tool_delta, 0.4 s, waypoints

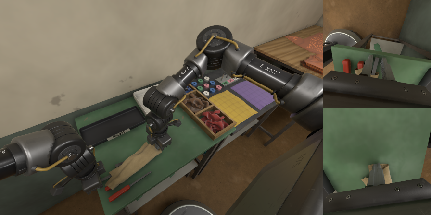R 10 600 313, 1 100 1, 63 0 -78, 0. L -212 600 162, 0 100 0, -50 0 86, 23. Base. Camera 615, 3 74 67, 100 -5 0

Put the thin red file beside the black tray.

R500500501 L500500500500500500495 B500500500
